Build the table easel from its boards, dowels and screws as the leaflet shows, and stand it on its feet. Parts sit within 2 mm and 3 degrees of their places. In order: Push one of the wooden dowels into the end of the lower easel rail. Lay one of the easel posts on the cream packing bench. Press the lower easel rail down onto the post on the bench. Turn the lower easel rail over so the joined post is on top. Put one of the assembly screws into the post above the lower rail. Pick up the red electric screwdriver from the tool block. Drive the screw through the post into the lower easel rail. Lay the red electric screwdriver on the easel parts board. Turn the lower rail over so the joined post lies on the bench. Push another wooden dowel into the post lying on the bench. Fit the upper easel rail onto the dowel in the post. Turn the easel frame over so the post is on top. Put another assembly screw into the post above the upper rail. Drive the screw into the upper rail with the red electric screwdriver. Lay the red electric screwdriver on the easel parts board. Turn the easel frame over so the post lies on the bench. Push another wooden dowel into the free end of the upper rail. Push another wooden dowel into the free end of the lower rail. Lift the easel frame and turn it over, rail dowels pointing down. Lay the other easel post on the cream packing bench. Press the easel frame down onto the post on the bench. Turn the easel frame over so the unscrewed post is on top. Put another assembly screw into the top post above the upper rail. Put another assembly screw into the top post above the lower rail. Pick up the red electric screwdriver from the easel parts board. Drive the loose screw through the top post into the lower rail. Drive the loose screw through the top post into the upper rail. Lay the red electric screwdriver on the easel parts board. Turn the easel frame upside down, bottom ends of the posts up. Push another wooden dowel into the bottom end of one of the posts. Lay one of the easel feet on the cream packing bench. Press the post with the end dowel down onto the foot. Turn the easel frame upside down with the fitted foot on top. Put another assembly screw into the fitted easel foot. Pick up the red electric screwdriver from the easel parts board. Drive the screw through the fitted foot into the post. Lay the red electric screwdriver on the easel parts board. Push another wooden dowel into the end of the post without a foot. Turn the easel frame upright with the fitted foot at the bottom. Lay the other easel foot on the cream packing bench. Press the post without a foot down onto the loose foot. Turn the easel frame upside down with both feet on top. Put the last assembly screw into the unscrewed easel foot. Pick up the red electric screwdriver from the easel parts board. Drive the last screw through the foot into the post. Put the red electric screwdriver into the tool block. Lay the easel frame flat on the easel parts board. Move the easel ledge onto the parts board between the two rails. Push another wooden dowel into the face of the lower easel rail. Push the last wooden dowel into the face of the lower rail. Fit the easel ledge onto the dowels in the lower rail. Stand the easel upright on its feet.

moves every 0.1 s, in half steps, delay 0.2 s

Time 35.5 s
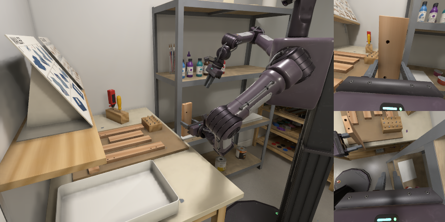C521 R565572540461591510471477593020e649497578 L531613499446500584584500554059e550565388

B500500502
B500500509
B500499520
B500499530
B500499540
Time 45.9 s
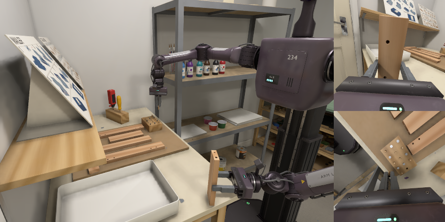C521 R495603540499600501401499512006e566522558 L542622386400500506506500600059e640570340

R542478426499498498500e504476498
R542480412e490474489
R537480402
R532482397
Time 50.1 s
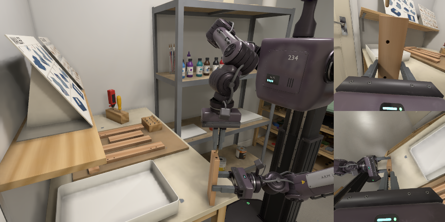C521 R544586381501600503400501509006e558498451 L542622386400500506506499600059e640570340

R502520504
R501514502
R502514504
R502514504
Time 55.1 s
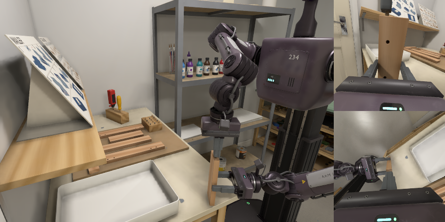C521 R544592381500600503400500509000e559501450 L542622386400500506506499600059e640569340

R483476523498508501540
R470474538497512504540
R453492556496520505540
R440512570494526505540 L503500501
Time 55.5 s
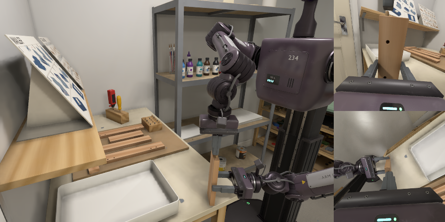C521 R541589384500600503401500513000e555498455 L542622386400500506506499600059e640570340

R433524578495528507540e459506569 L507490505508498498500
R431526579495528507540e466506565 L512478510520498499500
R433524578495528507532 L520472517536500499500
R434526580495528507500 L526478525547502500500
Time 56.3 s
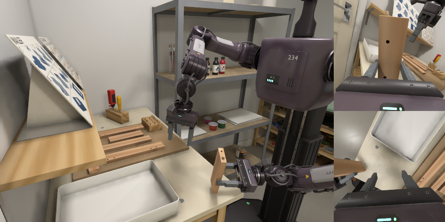C521 R511598415491600496415494552070e540503486 L548617391400499506505459591059e645570339

R433526578492528506500 L530492527557500497500e533518507
R433526578492528506500 L530492527554502496500
R431528579491528505500e496522545 L529492525555502498500
R430526577491528505500e498522539 L529492525557500497500
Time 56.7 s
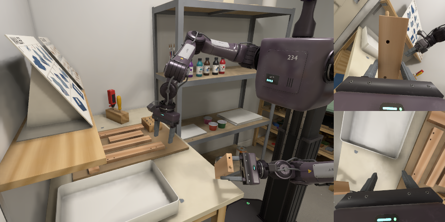C521 R495604432486599493428494569070e538507499 L554615397400499505504424565059e651573341

R430524577492528506500e499522532 L530490527556500495500
R433526576492528506500 L530490527556500495500e532514510
R439524568491526505500 L529490525554500496500e536514513
R449518558493522504500 L531490524555502498500
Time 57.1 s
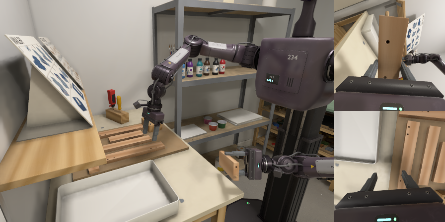C521 R479610449481598491445497583070e538512508 L560613403400499505502404526059e656576343

R465512541496514505500 L529488525557502497500
R481506524497508504500 L529490525556502495500
R492502511 L532490526556500495500
L531488524556500495500e533512516
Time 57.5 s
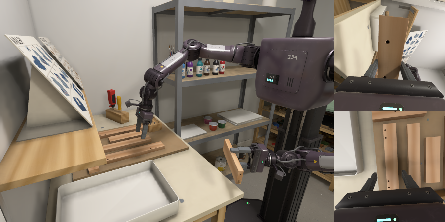C521 R468614460477597489457500590070e538515511 L566611409400499506500402483059e662578345

L529488525556500495500
L531490524554502496500
L530488527555502498500
L529490525556500495500
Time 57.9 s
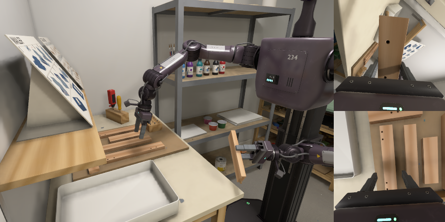C521 R467614461476597489458500591070e538516511 L573609414400500506497418443059e668580349

L529490525556500495500e534508518
L531490524556502495500
L532488526556502495500
L529488525556500495500
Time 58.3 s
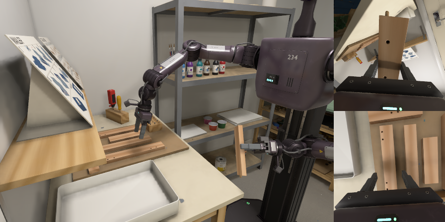C521 R467615461476597489458500591070e538516511 L579607420400501506494450413059e675582352

L527492522550500496500
L524492519541502497500
L516492514529502499500
L511496508517500498500
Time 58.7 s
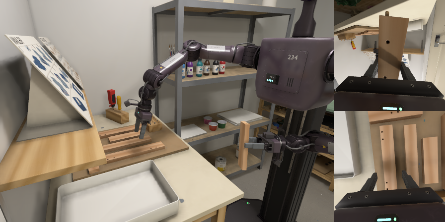C521 R467614461476597489458500591070e538516511 L584605425400501507493488401059e679583355

hold
L503500501503500501500
hold
hold
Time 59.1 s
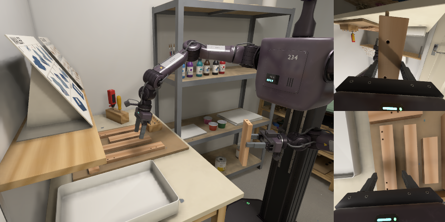C521 R467614461476597489458500591070e538516511 L586604427400501507493500400059e680583356

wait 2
R501496502
hold
R500498500
hold
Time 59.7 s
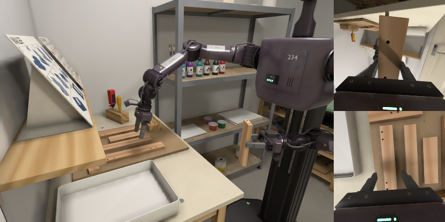C521 R467614461476597489458500591070e538516511 L586605427400501507493500400059e680583356

hold
hold
R504506500
R503516501
R502532499
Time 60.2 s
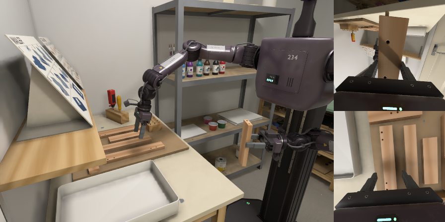C521 R467615461476597489458500591070e537516511 L586605427400501507493500400059e680583356

R502546499
R502556499
R501558497
R500550496
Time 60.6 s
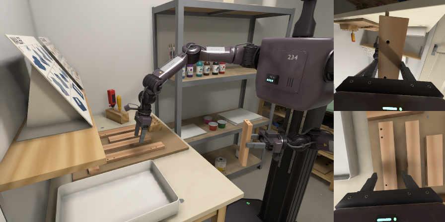C521 R467623461476597489458500591070e537522508 L586605427400501507493500400059e680583356

R496540497
R495532496
R496526497e501532481
R499518498e500530487
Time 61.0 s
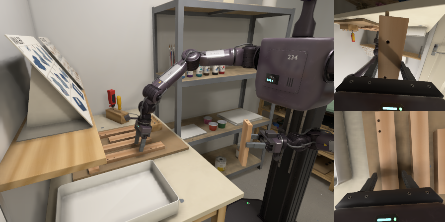C521 R466634460476597489458500591070e537529504 L586605427400501507493500400059e680583356

R500512500
hold
hold
R503496501500500500460
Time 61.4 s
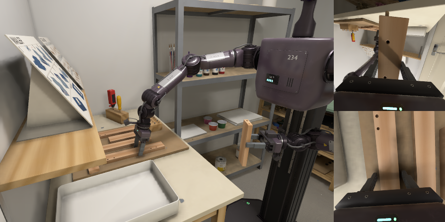C521 R465638460476597489458500591070e537533502 L586605427400501507493500400059e680583356

R503498501500500500460
R503498501500500500460
hold
hold
R502496499500500500460
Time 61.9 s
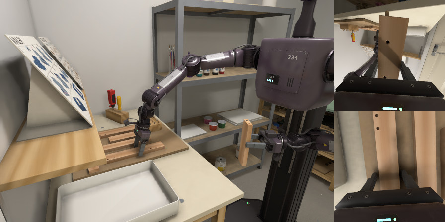C521 R465638460477597489458500591060e537533502 L586605427400501507493500400059e680583356

R503496501500500500490
R503498501500500500490
R503496501500502500490
hold
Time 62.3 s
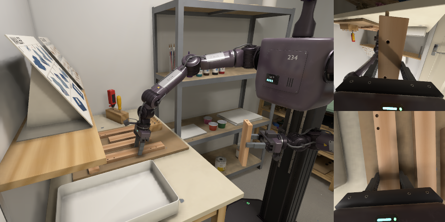C521 R465638460477597489458500591053e537533502 L586605427400501507493500400059e680583356

hold
hold
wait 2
R504490498
R504480498
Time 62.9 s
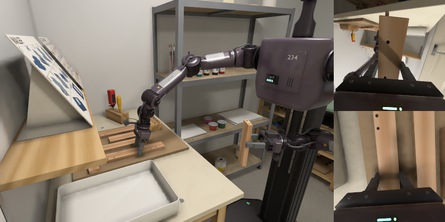C521 R465638460477597489458500591053e537533502 L586605427400501507493500400059e680583356

R505462497500498500500
R513450495500496500500
R529444487500490500500
R548446475502482499500
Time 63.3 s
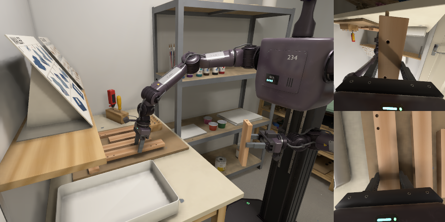C521 R466632459477597489457500590053e537529505 L586605427400501507493500400059e680583356

R568454462502474499500e502460521 Le497500499
R584464454501468497500e504462520
R591474450501464497500
R594482446502464499500
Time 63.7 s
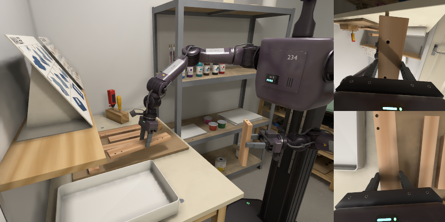C521 R480622452480597486441500581053e537520512 L586605427400501507493500400059e680583356

R597488444502464499500
R597492444501464497500
R598498446501462497500e497492481
R596504447499464498500e496492475
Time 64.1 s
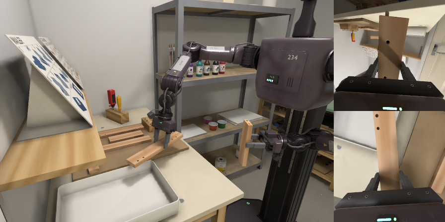C521 R500619440486597483421499561053e538517513 L586605427400501507493500400059e680583356

R595512448498464501500
R591522450498464501500
R588534452497464499500 L503498501
R582542455496464500500
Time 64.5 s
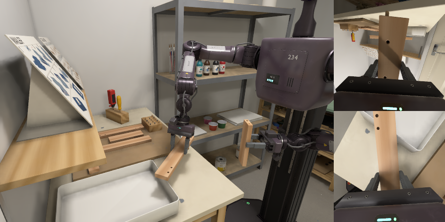C521 R521623429491597479407500537053e537517507 L586605427400501507493500400059e680583356

R572548460496468502500e496526457
R560550468498474501500e497524456
R541546479498482501500e499524464
R523540488498490501500
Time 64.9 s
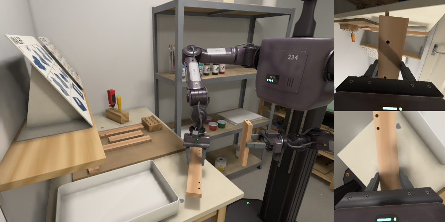C521 R537634420497597476401500513053e536523498 L586604427400501507493500400059e680583356

R510532497
R503524501
R502516504
R501510502500500500517e501516506
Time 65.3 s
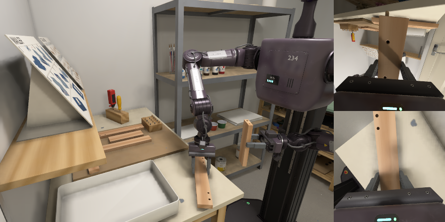C521 R540642419498597475400500509053e536528495 L586604427400501507493500400059e680584356

hold
R503504501500500500500
hold
hold
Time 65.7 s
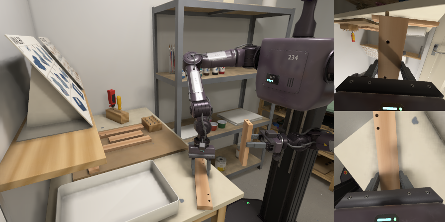C521 R540643418498597475400500508065e536530495 L586604427400501507493500400059e680583356

hold
hold
hold
R501498502
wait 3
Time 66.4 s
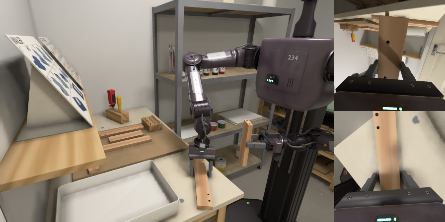C521 R540643419498597475400500508070e536530495 L586604427400501507493500400059e680583356

hold
R501500502
hold
hold
R501498502
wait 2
R501492502
R501482502
R502466504500498500500
R503450505501494502460
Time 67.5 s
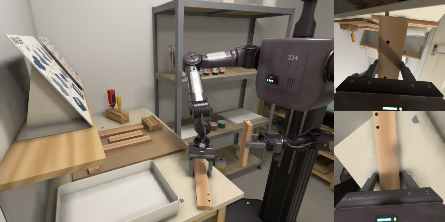C521 R540642419498597475400500508070e536529496 L586604427400501507493500400059e680583356

R505434509504484503460
R505426518506474503460e501442511
R505420527510460506500 L501498502
R507416535512450510500 L496496502
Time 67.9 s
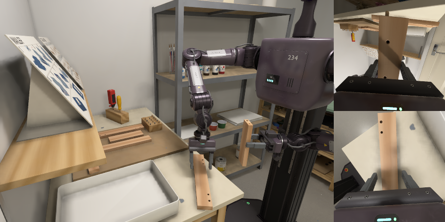C521 R540630420498597476400498500070e536520500 L586604427400501507493500400059e680584356

R508414537512446510460 L475490509
R509416538513444507460 L451486514
R507416539514444506470e517432516 L423492522e451522523
R507416539514444504500e521432514 L407506529e436526533
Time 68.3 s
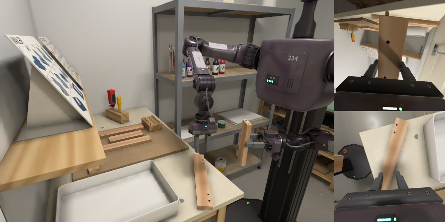C521 R541612427499599484408493463030e539506505 L582603428400501507493500400059e677586357

R507416539514442504500e524436517 L399510531
R509416538513442502500e527442517 L400512530
R509424534510450502500e527450517 L410510527
R509436529510458502500 L423508522
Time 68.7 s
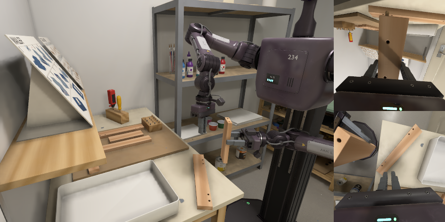C521 R542594436500600493432495426000e544491509 L561605434400500507493500400059e662592366

R507454521507468501500 L447506514
R506472511504480500500 L469504510
R504488503503492501500 L487502505
R502494499 L498498501
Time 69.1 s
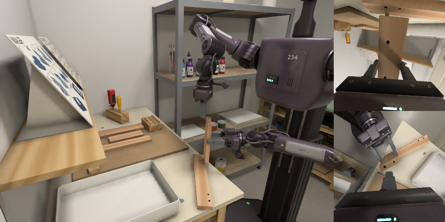C521 R543581442500600499456499410000e548485512 L546607438400501507493500400059e654594372

hold
hold
hold
hold
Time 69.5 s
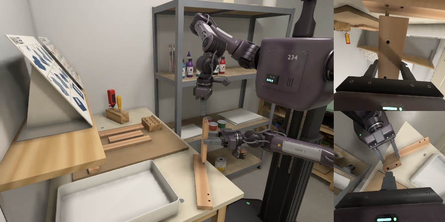C521 R543580442500600500458500409000e548484512 L544607438400501507493500400059e654594372

R504500498
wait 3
R506500499 L503500501
R511504499 L503502501
R515508499 L503506501501502502500
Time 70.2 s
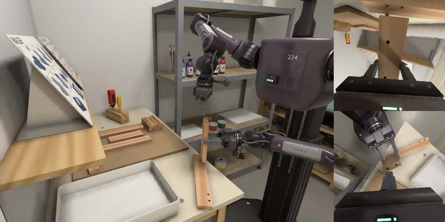C521 R543580442500600500458500409000e548484512 L544607438400501507493500400059e654594372

R517510498 L503508501
R516512496 L503508501499502503500
R514512497 L504508503
R509512500 L503506501
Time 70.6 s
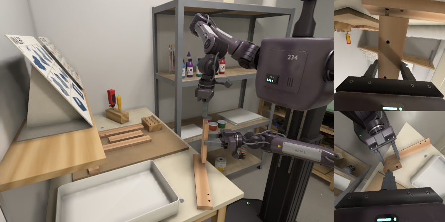C521 R546583441500600500458500409000e547485511 L544609438400500508492500400059e654594372

R504512500 L502504499
R503510501 L502504499
R502506499
R502504499
